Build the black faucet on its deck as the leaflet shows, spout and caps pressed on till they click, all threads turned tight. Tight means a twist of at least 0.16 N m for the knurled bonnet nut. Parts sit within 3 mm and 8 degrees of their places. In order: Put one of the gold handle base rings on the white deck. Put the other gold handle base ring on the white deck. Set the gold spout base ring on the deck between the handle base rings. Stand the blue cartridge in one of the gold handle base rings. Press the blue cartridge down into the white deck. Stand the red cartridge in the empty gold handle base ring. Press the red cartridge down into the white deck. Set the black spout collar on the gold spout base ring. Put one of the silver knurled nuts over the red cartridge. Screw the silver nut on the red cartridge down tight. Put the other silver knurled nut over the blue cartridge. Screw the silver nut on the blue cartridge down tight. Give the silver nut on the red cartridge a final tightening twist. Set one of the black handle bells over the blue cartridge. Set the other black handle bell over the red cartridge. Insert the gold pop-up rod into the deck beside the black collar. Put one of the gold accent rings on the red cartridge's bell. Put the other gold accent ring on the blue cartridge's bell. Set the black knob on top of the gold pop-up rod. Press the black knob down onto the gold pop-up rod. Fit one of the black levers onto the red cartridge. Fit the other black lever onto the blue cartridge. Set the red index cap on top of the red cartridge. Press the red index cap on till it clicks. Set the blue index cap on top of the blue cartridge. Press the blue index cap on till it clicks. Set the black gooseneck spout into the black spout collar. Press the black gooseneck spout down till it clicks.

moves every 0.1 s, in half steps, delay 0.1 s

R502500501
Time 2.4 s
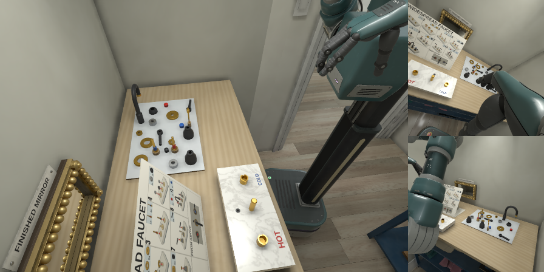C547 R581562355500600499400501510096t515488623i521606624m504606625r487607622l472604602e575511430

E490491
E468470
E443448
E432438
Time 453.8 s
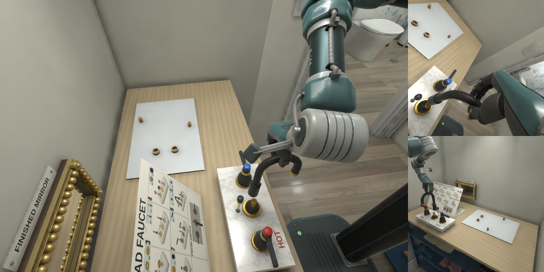C547 R544604325519598502487501599014t515532624i523562625m507561625r490543556l478542551e562522369

R506522491
R502512499
hold
hold
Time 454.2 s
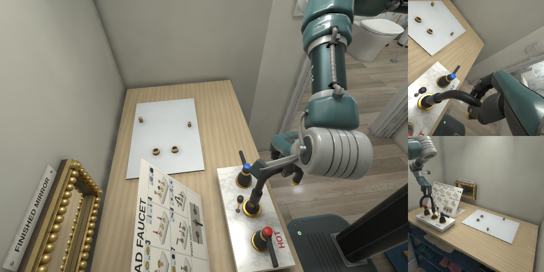C547 R546609323519598502486501599014t515532624i523562625m507561625r490543556l478542551e562526366

hold
hold
hold
hold
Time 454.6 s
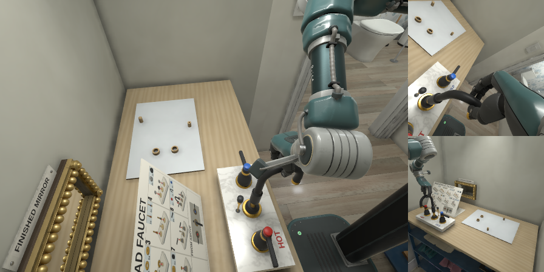C547 R546609323519598502486501599014t515532624i523562625m507561625r490543556l478542551e562526366

hold
hold
R502498500
R500504500
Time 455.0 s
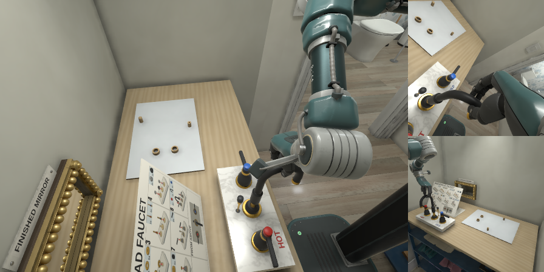C547 R546609323519598502486501599014t515532624i523562625m507561625r490543556l478542551e562526366

R502508499
R503512497
R502510499
R502506499
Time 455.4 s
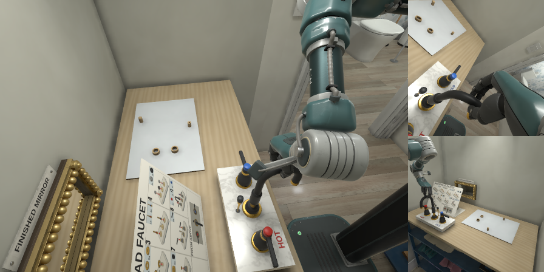C547 R546611323519598502486501599014t515532624i523562625m507561625r490543556l478542551e562527366

hold
hold
Rt500519493m499491496
R502498499
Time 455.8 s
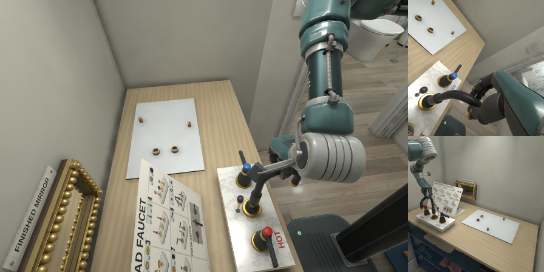C547 R546612323519598502486501599014t515532624i523562625m507561625r490543556l478542551e561528366

R502508499
R505520497500498500500
R505524497
R502518499
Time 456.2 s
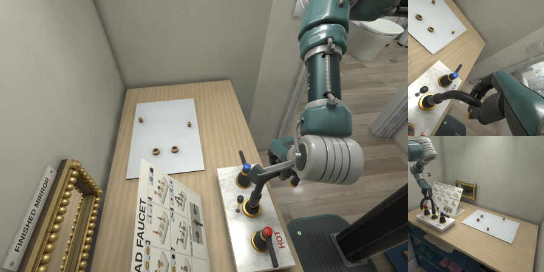C547 R546614323519598502486501599014t514532624i523562625m506561625r490543556l478542551e561529366

R502508499
hold
hold
hold
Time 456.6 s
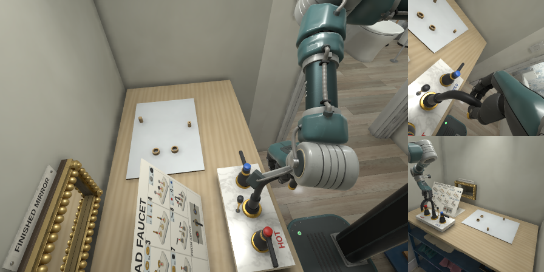C547 R546617323519598502485501599014t514532624i523562625m506561625r490543556l478542551e561531365

R502498499t501510497i499495498m500495498
Rt499500500i500499500m500499500
Rt500499500i500501500m500501500
R502498499t500499500i500502500m500502500
Rt500499500i500502500m500502500
Rt500498500i500503500m500503500
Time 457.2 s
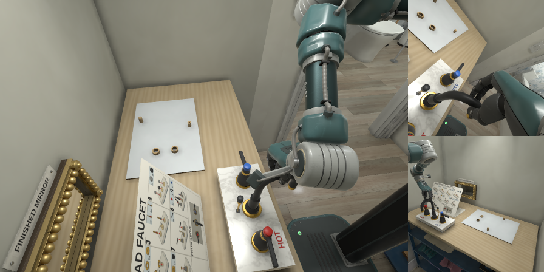C547 R546617323519598502485501599019t514530625i523563625m506563626r490543556l478542551e561531365

Rt500496500i500504500m500504500r500499504l500499503
Rt501497500
Rr500498507l501498506
hold
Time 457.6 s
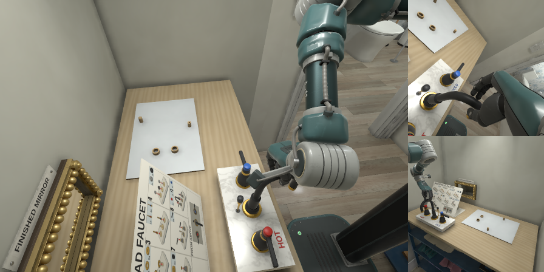C547 R546617323519598502485501599026t514526625i523567625m506567626r490542559l478541553e561531365

R504492499501500506500r500500504l500500503
R504480499498502516500r500500502l500500502e502478500
R506470499498504524500r500500502l500500502
R509468498497504528500
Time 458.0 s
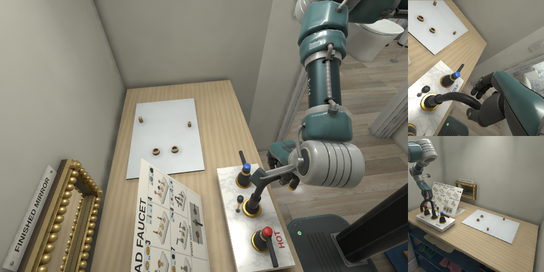C547 R546615323514599501486501599027t515526625i523568625m506568626r490541564l478540558e561529366

R510470502499502522500r500499501
R510474511r500499501
R507484514
R504492507
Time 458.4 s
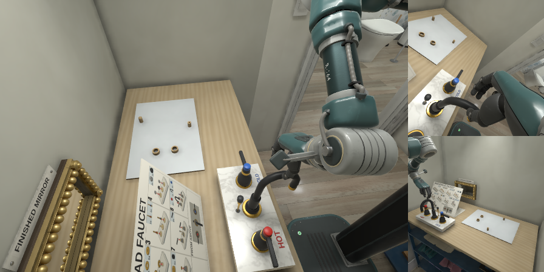C547 R547610324499600500487500599027t515526625i523568625m506568626r490540566l479540559e562523368

hold
hold
hold
R508508510e501494504
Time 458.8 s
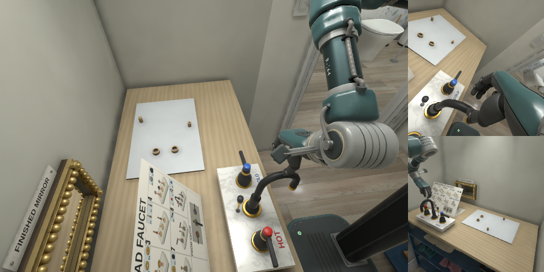C547 R547609325500600500488500599027t515526625i523568625m506568626r490540566l479540559e562522369

R511516521e506468491
R509518521e509458481
R504514507e506474477
R496508499e500498490
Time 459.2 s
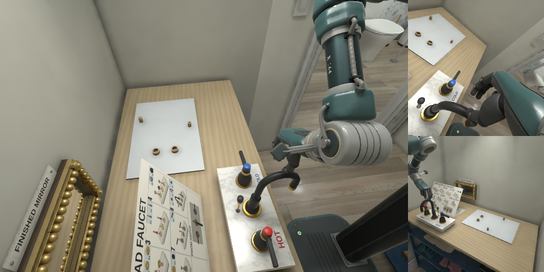C547 R548611328500600500487500599027t515526625i523568625m506568626r490540566l479540559e563517367

R488502497e497510503
R490506498e496520509
R495512497e494526507
R499516496e494528507
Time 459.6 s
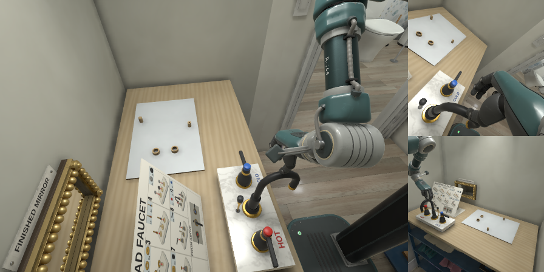C547 R546613328500600500487500599026t515526624i523568625m506568626r490540566l479540559e563518367

R499522496t501498500e493534504
R499526496e493536502
R499530496t503494501e494538501
R500530498t505492502e496526499
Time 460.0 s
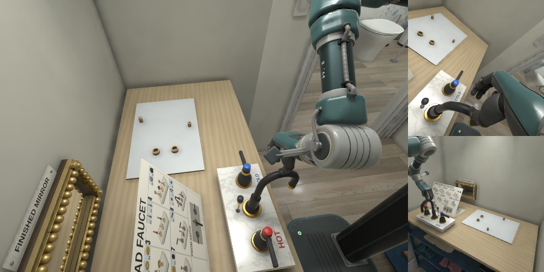C547 R546613327500600499487501599022t512531622i523568625m506568626r490540566l479540559e562522369

Rt506490503
Rt507489504
Rt508488505
R504526501t509487505
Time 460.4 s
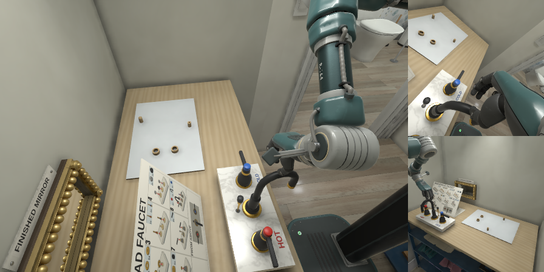C547 R545614327500600498487502599021t511532621i523568625m506568626r490540566l479540559e562524370

R502516499504500491500t509485505
R499504498505502481500t510484504
R497488495508500477500t505490502
R500472492505500479500t501500500
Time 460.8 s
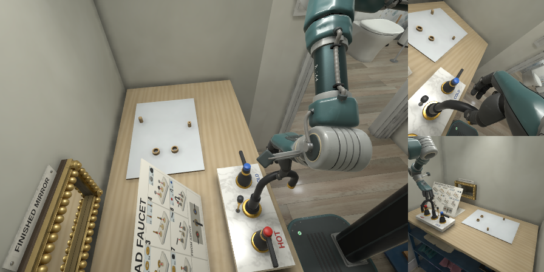C547 R545615327507600499488502599034t520518626i523568625m506568626r490540566l479540559e562525369

R510478478503500486500t495507498
R512494468t494509498
R509512473
R505524487
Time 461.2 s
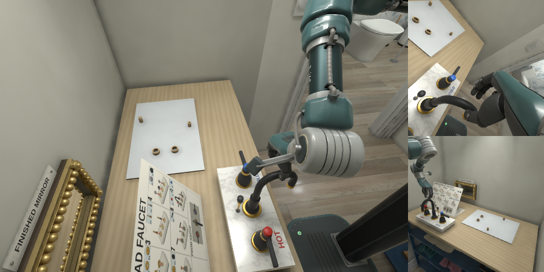C547 R546611324517598502488501599030t517523625i523568625m506568626r490540566l479540559e562525366

R502528499
R502528500
R502516499
R503506497
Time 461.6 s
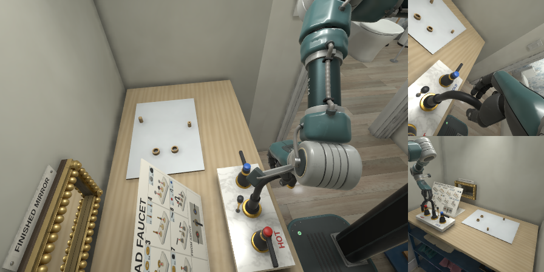C547 R546616323517598502488500599028t515525625i523568625m506568626r490540566l479540559e561529364

Rm500500499
hold
Rt500503499i500498500m500499499
R502500499t500506500i500496500m500499500
Rt500505500m500500501
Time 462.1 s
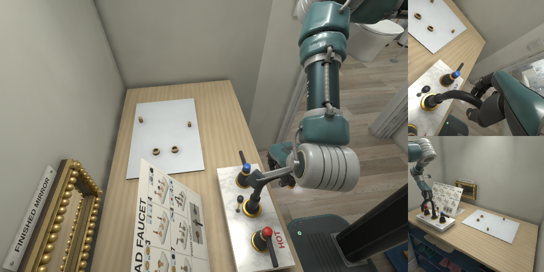C547 R546617323517599502488500599027t515527624i523568625m506569625r490540566l479540559e561529364

Rt500504500i500501500m500500501
Rt500504500m500501500
Rt500504500m500500499
Rt500504500
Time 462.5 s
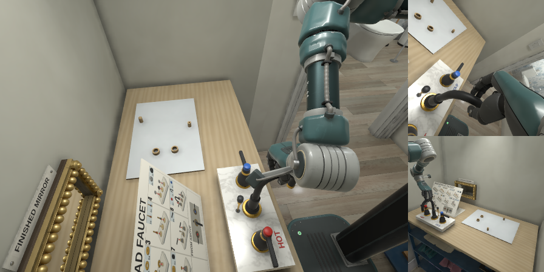C547 R546617323517599502488500599021t515532624i524568625m506569626r490540566l479540559e561529364

Rt500504500
Rt500504500
Rt499500500
Rt500504498i500497499m500498499r500500499
Rt501508497i500495499m500495499r500500497l500500498
Rt501510496i499494499m500494498l501500497
Rr500500497
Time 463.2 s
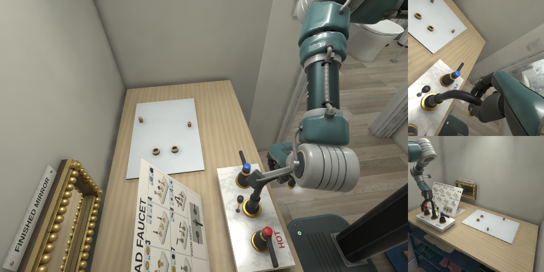C547 R546617323517599502488500599017t515536624i524567625m506569625r490540565l478540559e561530364

Rt501510497r500500497l501501498
R502496499i500496499r500500497l500500498
R502494499r500500497l500500498
R502494499r500500497l500500498
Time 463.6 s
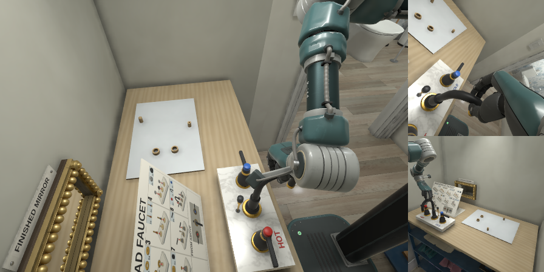C547 R546617323517599502488500599016t515536624i523567625m506568625r490540561l479540555e561529364

hold
Rr500501498l500501498
hold
Rt501508497i499497499m500497499
Rt500503499i500499500m500499500
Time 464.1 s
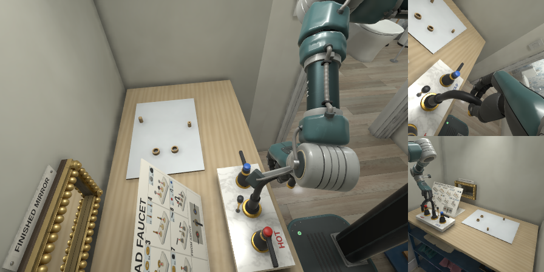C547 R546617323517599502488500599016t515536624i524567625m506568625r491540558l478541552e561529364

Rt500499500i500501500m500501500r500499501l500499501
Rt500499500i500501500m500501500
Rt500498500i500502500m500502500
Rt500498500i500503500m500503500
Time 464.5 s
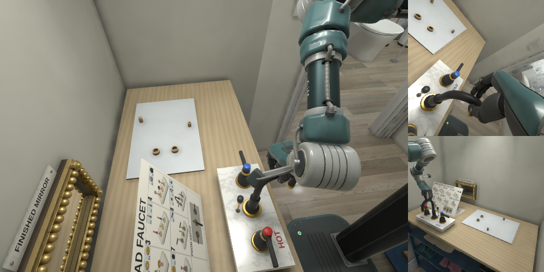C547 R546616323517599502488500599019t515534624i524568625m507569625r491540558l478540553e561529364

Rt500493500i500506500m500506500r500500501l500500501
Rt500484500i500511500m500511500r500500503l501499504
Rt500480500i500515500m500515500
Rt500479500i500517500m500517500r500500502l500500504
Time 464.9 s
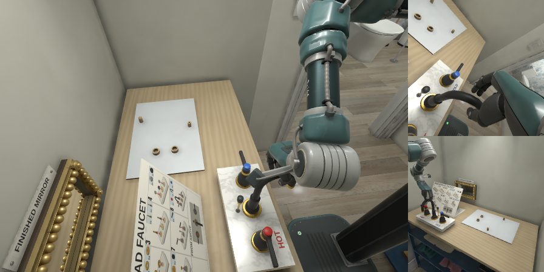C547 R546617323517599502488500599039t515524624i524577625m507578625r491539560l479539556e561529364

Rt500484500m500513500r500500502l500500502
Ri500505500m500506500l500500502
Ri500499500m499500500r500500502
Rm500497500r499500502
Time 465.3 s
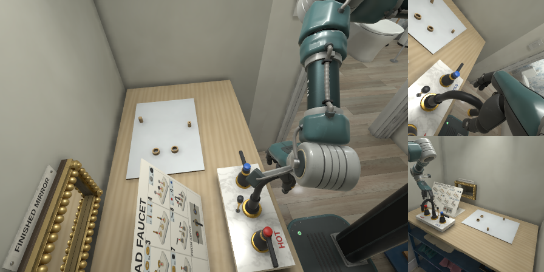C547 R546617323517599502488500599072t515505624i524591626m507593625r491539563l479539559e561529364

Ri500499500m500497500l500500501
Rr500500502
R502496499r500501501
R502484499r500501501
R502470499
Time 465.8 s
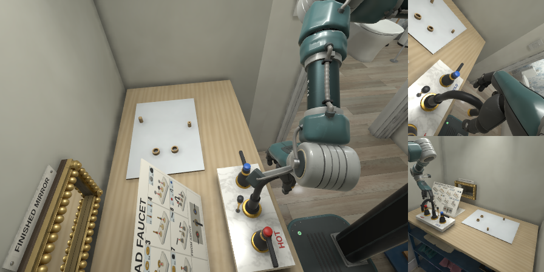C547 R546616323517599502488500599070t515504624i524589626m506590625r490539565l478539560e561529364

R499458504500500502500e504470509
R494450515501500506500
R478448542500500508500
R463452567500500510500
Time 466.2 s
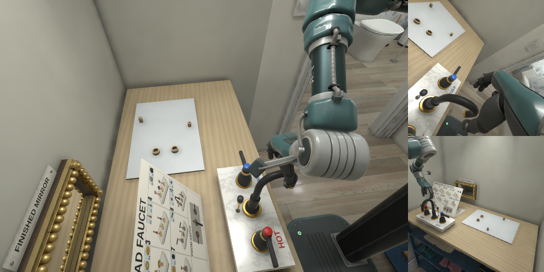C547 R545609324515599502488500599070t515504624i524589626m506589625r490540566l478539560e562523366

R453460585499500512500
R449466591499500514500e519470575
R448476588499500514500e520478571
R452486579499500512500e518488560
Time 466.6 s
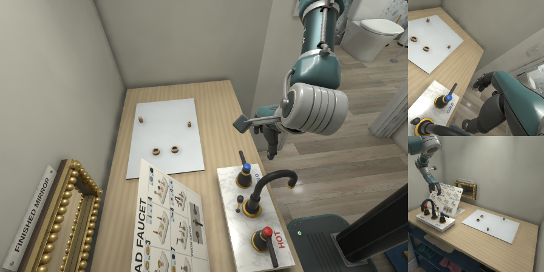C547 R535601340507600501488500599070t515504624i524589626m506589625r490540566l478539560e565517381

R468504558500500510500e511502542
R481516535e505508524
R493516513501500504500
hold
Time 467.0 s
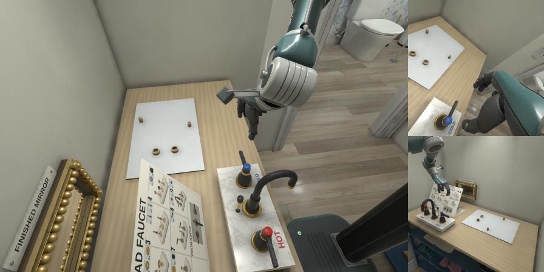C547 R527601353500600500488501599070t515504624i524589626m506589625r490540566l478539560e568515390

hold
R504498499
hold
hold
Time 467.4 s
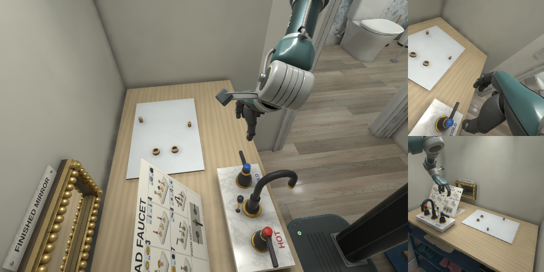C547 R527602353500600500488500599070t515504624i524589626m506589625r490540566l478539560e568516390

hold
hold
R502500499
hold
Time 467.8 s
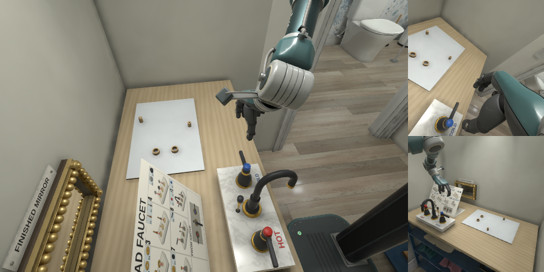C547 R527602354499600500488500599070t515504624i524589626m506589625r490540566l478539560e568516390

hold
R502498499
hold
hold
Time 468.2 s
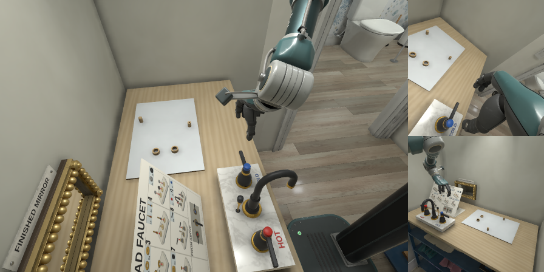C547 R527602354500600500488500599070t515504624i524589626m506589625r490540566l478539560e568516390

done
